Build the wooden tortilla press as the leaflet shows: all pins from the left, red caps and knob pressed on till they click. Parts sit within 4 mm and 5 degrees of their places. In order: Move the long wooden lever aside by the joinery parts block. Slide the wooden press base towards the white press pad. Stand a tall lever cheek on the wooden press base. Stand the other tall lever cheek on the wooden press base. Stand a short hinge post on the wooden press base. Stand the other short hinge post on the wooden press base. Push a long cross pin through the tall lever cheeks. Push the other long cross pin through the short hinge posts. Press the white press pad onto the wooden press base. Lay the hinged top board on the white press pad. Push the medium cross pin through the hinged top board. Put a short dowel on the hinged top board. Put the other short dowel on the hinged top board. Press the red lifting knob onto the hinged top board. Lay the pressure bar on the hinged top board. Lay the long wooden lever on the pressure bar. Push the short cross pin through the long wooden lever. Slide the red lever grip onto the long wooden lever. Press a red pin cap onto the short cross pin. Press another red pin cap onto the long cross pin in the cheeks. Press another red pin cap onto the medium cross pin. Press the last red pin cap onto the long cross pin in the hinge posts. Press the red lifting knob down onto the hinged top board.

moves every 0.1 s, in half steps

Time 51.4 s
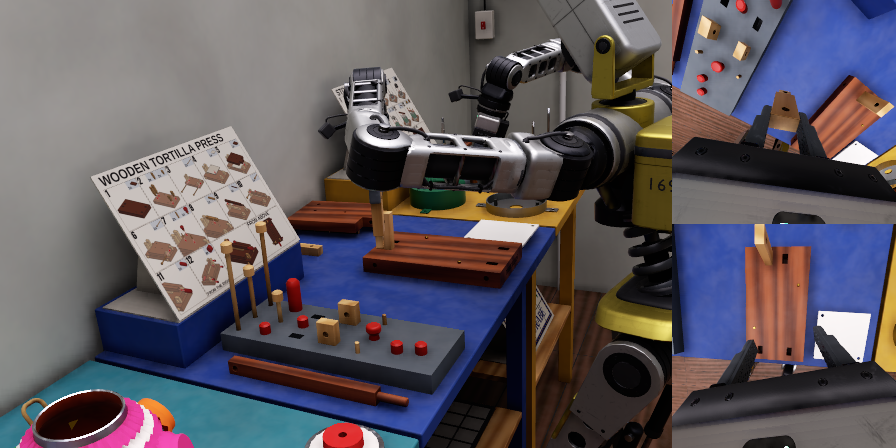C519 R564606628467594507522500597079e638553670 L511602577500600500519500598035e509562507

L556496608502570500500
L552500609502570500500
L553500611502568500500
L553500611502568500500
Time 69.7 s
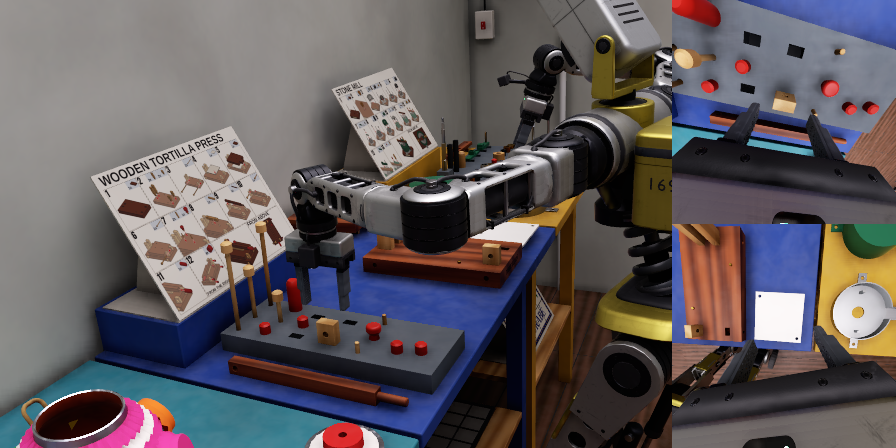C519 R598606665467594508522500597079e687567670 L483634529500600499588500453066e526578471

hold
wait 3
L502518501502502500500
L502536500
L501546498
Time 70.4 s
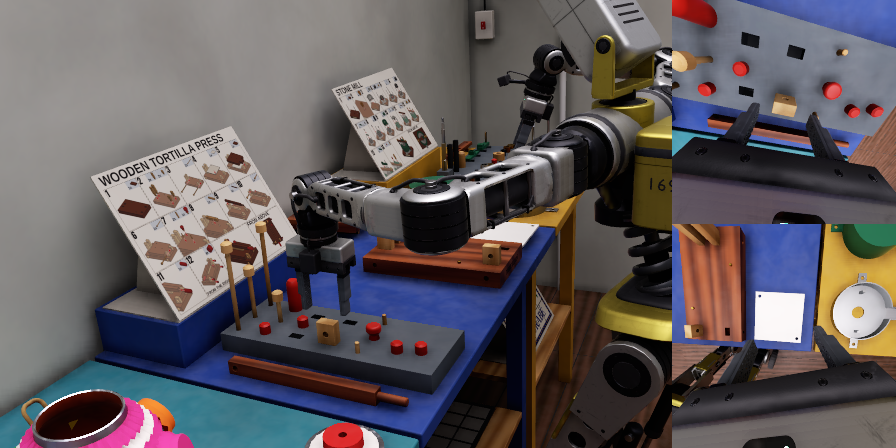C519 R598606665467594508522500597079e687567670 L483638529500600500588500452066e526578471

L502548500
L502540501
L500528500
L500514500
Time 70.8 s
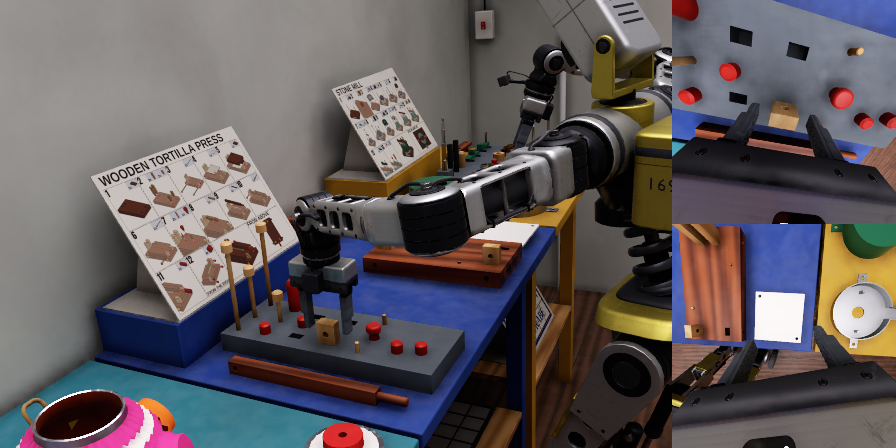C519 R598606665467594508522500597079e687567670 L483646529500600500588500453066e525579471

L500504500
hold
hold
L500500500502500500460
L500500500502500500460
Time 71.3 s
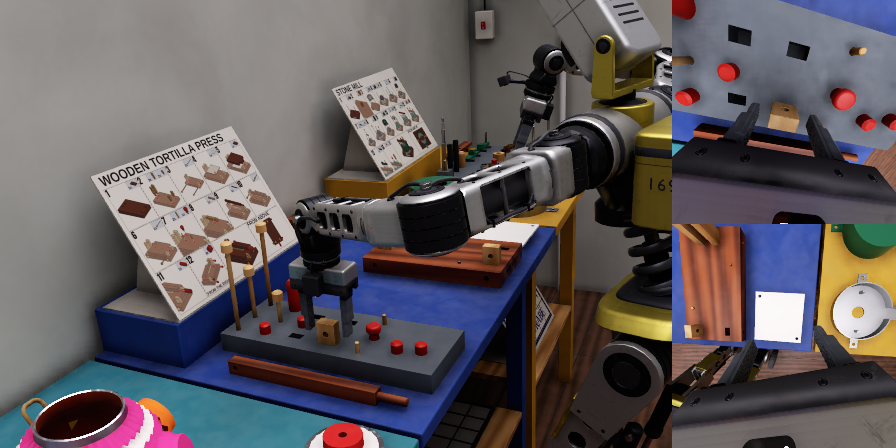C519 R598606665467594508522500597079e687567670 L483647529500600501588500452059e525579471

L500500500500500500460
L500500500500500500465
hold
hold
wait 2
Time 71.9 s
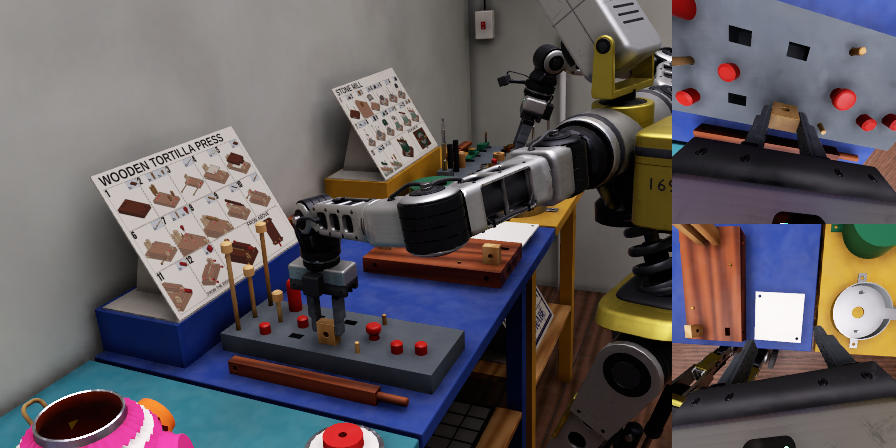C519 R598606665467594508522500597079e687567670 L483647529500600501588501452035e525579471

L500482500
L500464500
L500458500
L503456503
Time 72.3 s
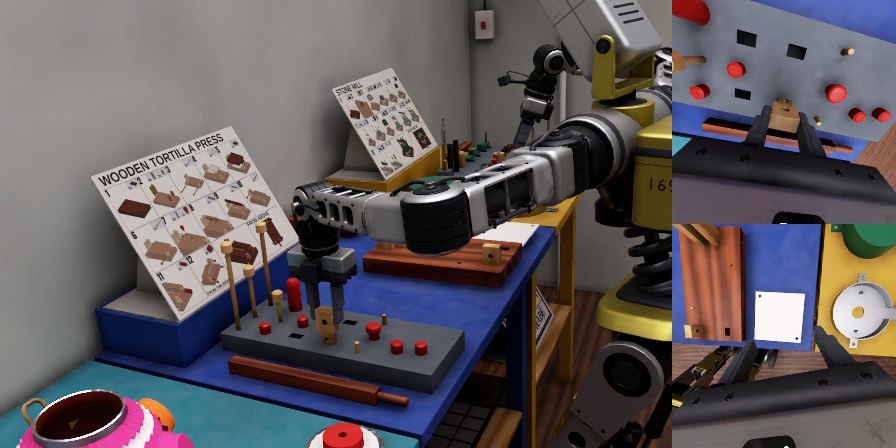C519 R598606665467594508522500597079e687567670 L483640529500600501588501452035e526578471

L516448515
L532440531
L556442553
L572450569
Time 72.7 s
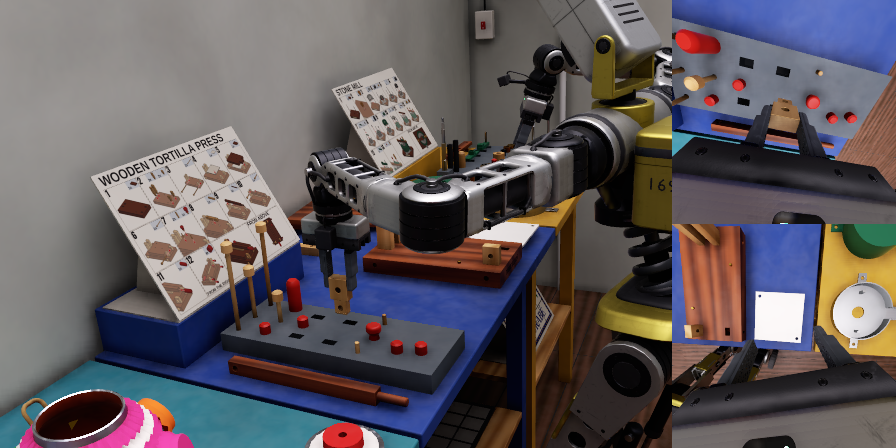C519 R598606665467594508522500597079e687567670 L492628537500600501588501453035e525578472

L580458578
Re500500498 L584466579500500498500e465484545
L585474581
L585478583
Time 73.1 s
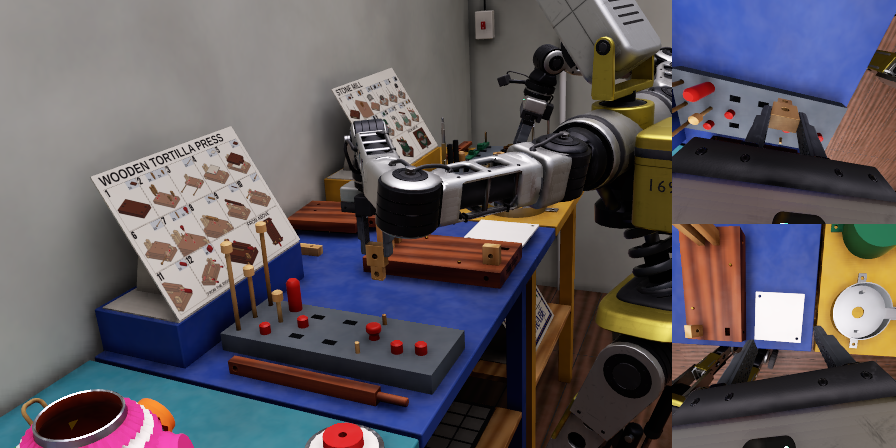C519 R598606665467594508522500597079e687567670 L510621555500600501588501452035e518575481

L587488582
L587494582
L587498582
L587500582
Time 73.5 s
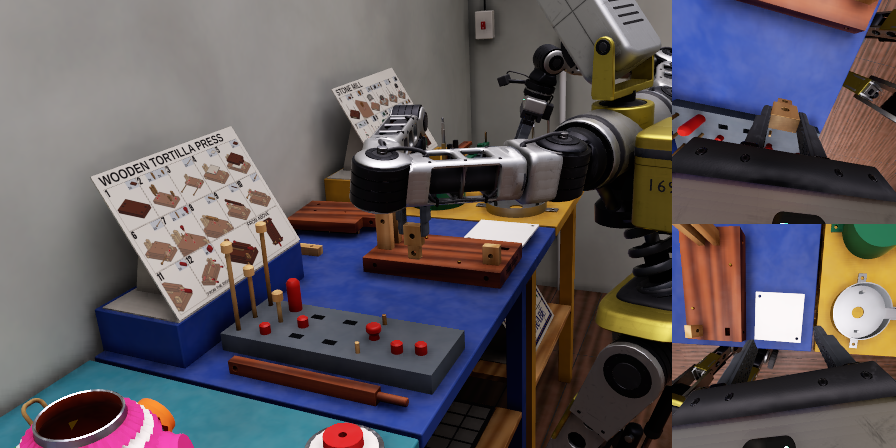C519 R598606665467594508522500597079e687567670 L529620572500600500588500452035e510571500

L587500582
L585500583e489478620
L585502583
L585506583502498500500
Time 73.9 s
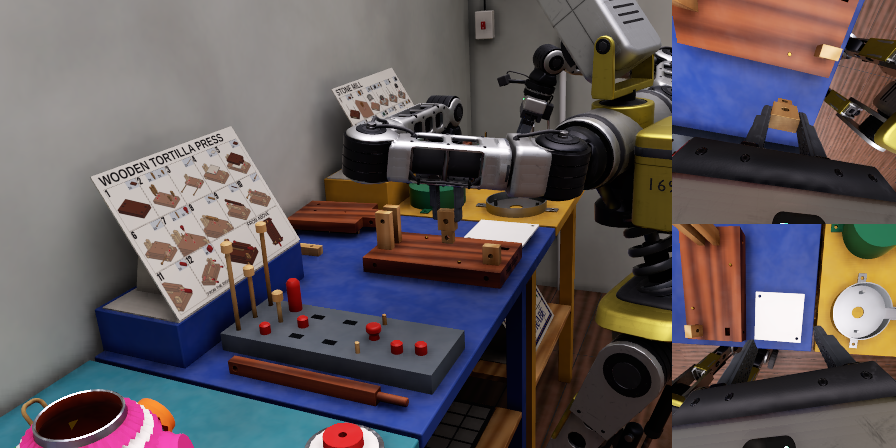C519 R598606665467594508522500597079e687567670 L547620590500600500588500453035e507567526

L585512583
L585518581
L585526581e541502614
L582532579e550508607
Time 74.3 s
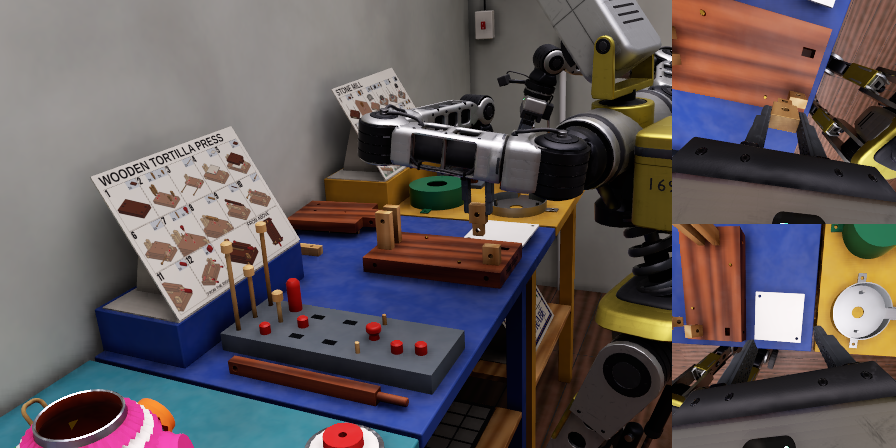C519 R598606665467594508522500597079e687567670 L566624607500600501588500453035e514567553

L580540578e556518600
L572546571e555524584
L551548552e542524558
L527544529e523520529
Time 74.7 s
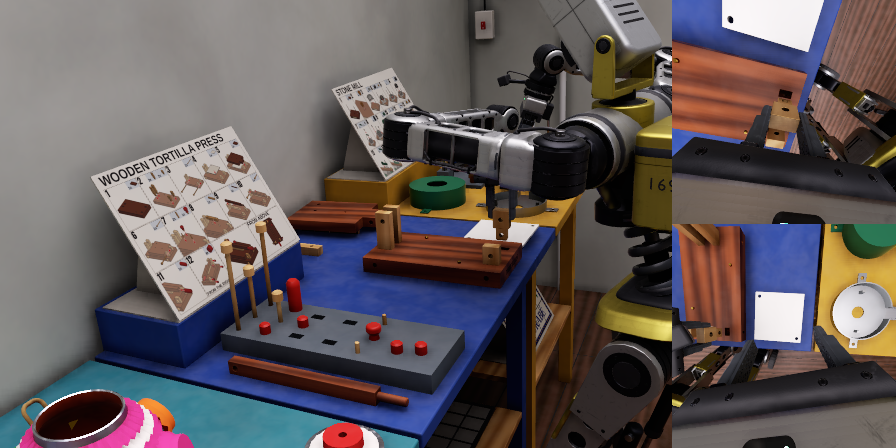C519 R598606665467594508522500597079e687567670 L580634620500600501588500453035e525572571

L509528512e506516509
Le500510502
hold
hold
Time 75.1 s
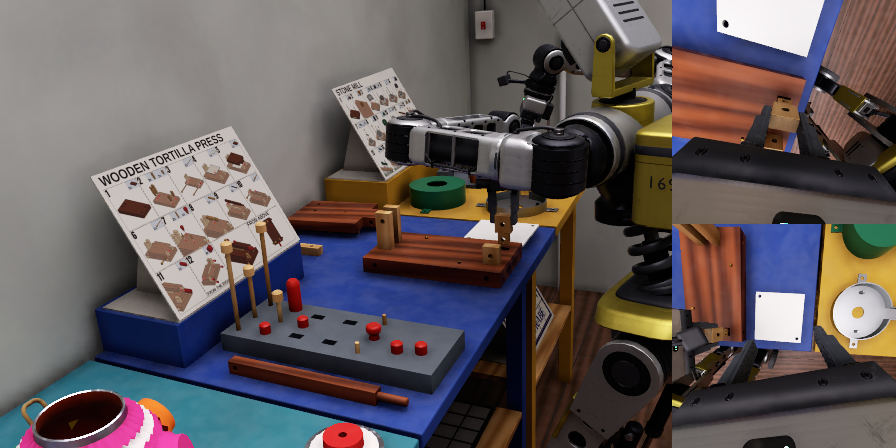C519 R598606665467594508522500597079e687567670 L580636621500600501588500453035e527574573

hold
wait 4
L500502500
L498504500498498500500
L498508500
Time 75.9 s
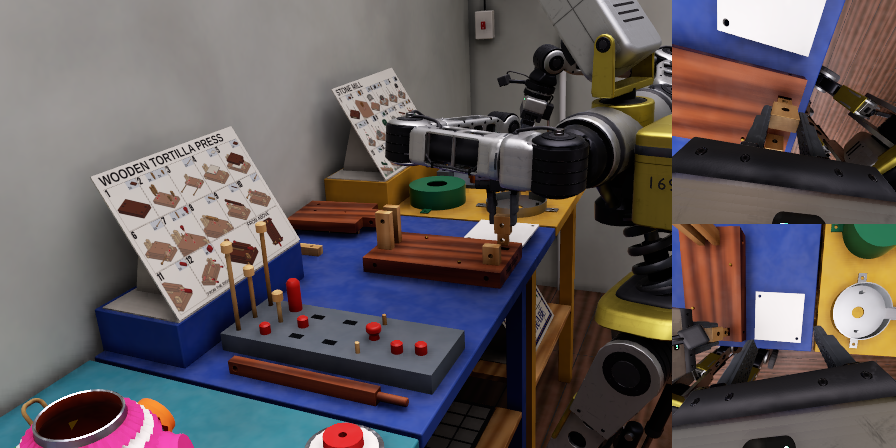C519 R598606665467594508522500597079e687567670 L580637621500600500589500454035e527574573

L500510500
L500510500
L500510500
L500512500
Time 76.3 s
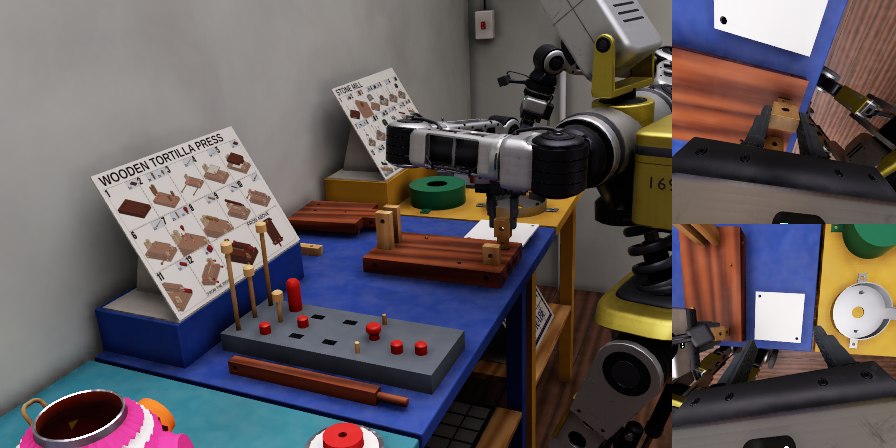C519 R598606665467594508522500597079e687567670 L580639621500600500589500454035e527575573

L500512500
L500512500
L500512500
L500512500
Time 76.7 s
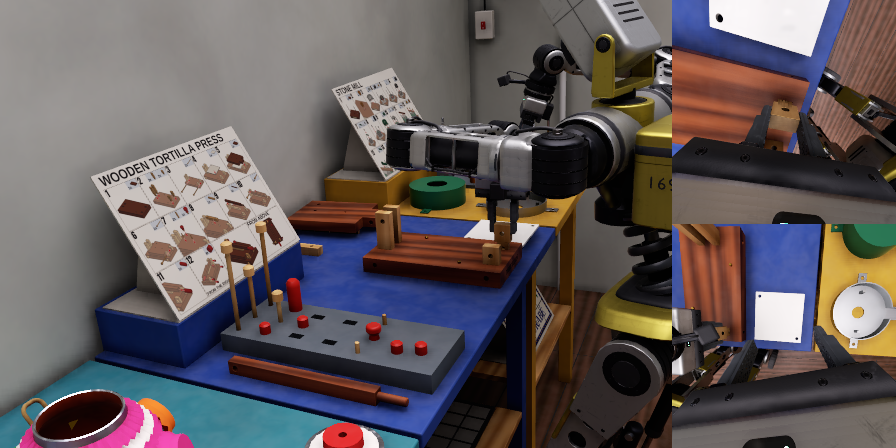C519 R598606665467594508522500597079e687567670 L580642621500600500589500454035e527577573

L500512500
L500510500
L500510500
L500512500
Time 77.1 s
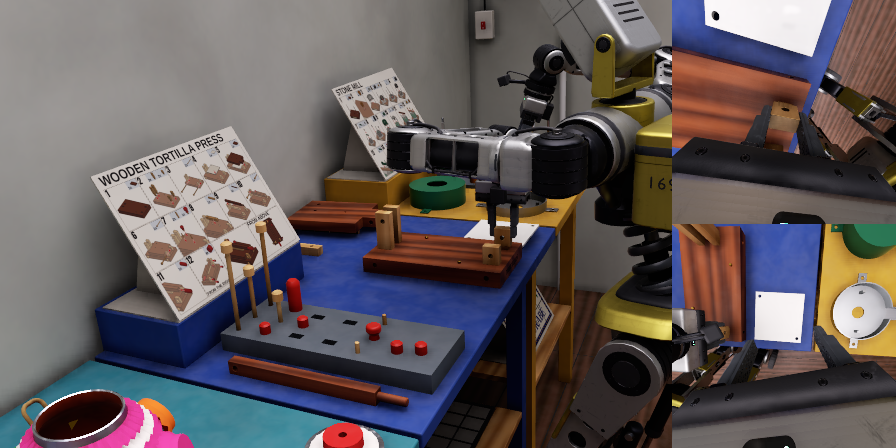C519 R598606665467594508522500597079e687567670 L580644621500600500589500454035e527578573

L500512500
L500510500
L500508500
hold
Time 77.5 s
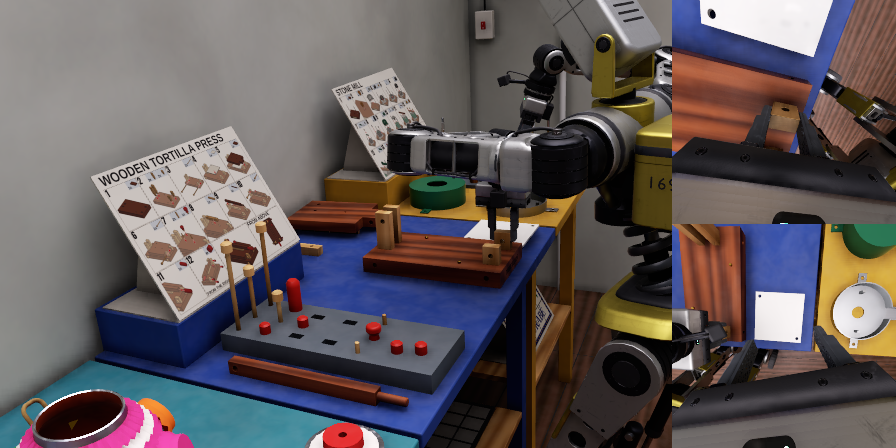C519 R598606665467594508522500597079e687567670 L580646621500600500589500454035e527579573

hold
L500502500500500500513
hold
hold
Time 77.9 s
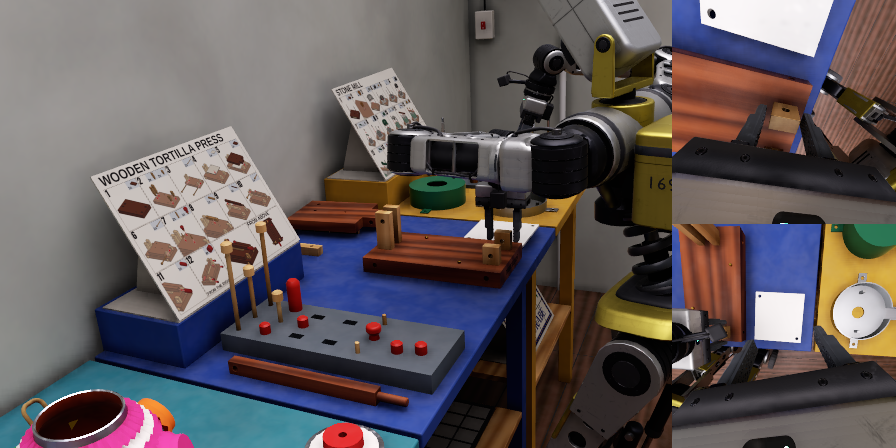C519 R598606665467594508522500597079e687567670 L580646621500600500589500454048e527579573

hold
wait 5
Re500502500 L500470500e498478499
L495440497498500499500e494460493
L477430489e483462479
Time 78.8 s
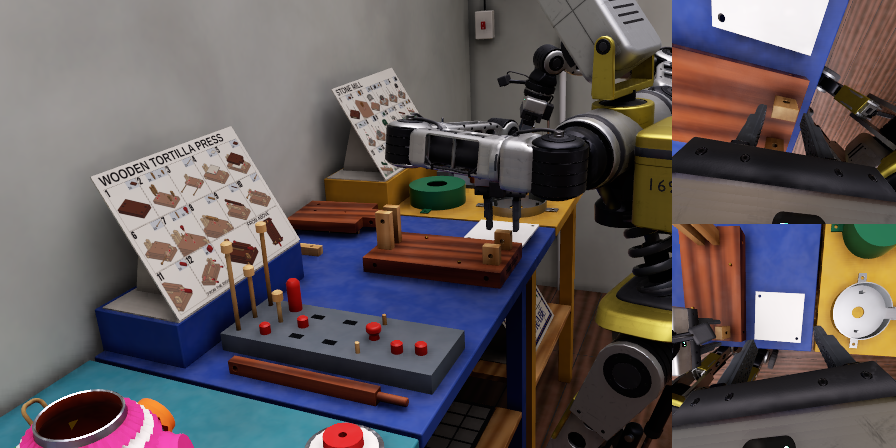C519 R598606665467594508522500597079e687567670 L579638620501600500589499454048e527575573

L452436478e468470460
L424448466e452474435
L404460457e445478416
L392466453499502502500
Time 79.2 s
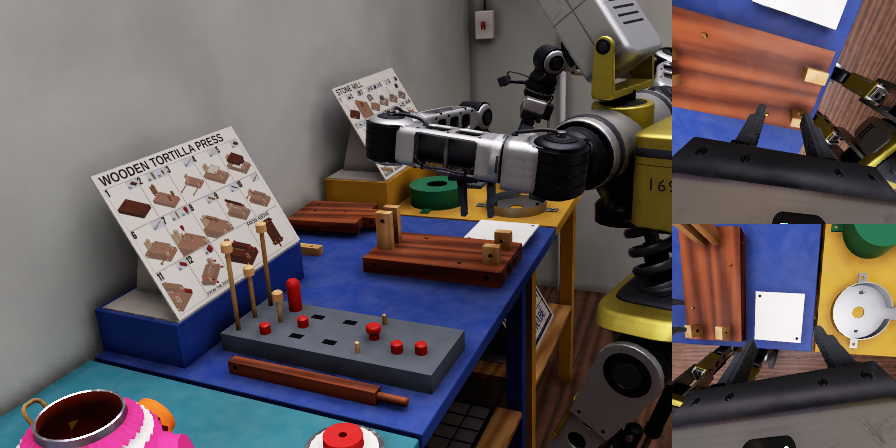C519 R598606665467594508522500597079e687567670 L562627613501600500589499454048e517569560

L391468454499506506500
L390468452499512513500
L388466452498516519500
L386466453496522528500e485474429
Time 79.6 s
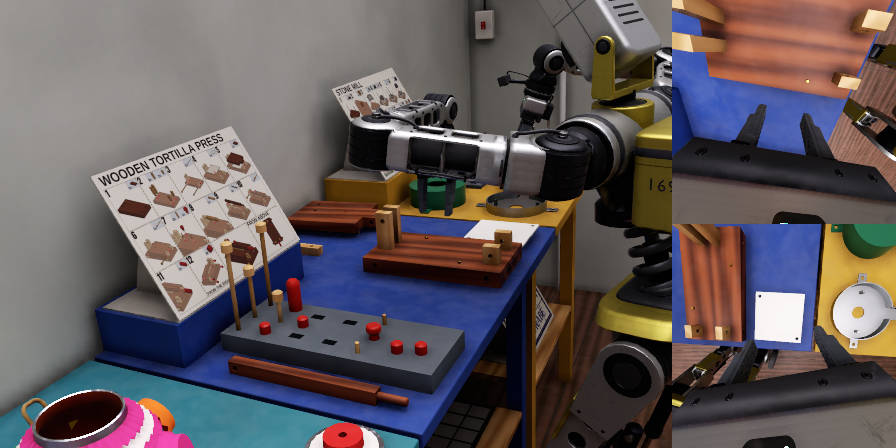C519 R598606665467594508522500597079e687567670 L541621604492600500585506447048e510566541

L384468451494530536500e493468436
L382466452490536544500
L380464452486538546500
L380462452481538550500
